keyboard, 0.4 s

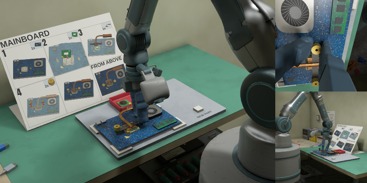R -21 660 999, 5 99 -14, 32 -15 -93, 17. Camera 710, -3 49 87, 100 5 0

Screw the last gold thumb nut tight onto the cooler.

> a8 f1 w1 e52 x16
